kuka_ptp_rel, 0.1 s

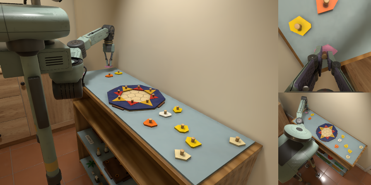R joints -73 102 83 42 -93 -103 141, 651 529 74, 0 0 -100, -93 37 0, 11. Torso joints 599. Base. Camera 71 -745 457, 52 75 -41, 84 -55 5

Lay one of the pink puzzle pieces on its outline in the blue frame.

PTP_REL {A1 -2.81, A2 0.13, A3 -1.09, A4 7.21, A5 -1.30, A6 -0.19, A7 -10.55}
GRIP(0.0)
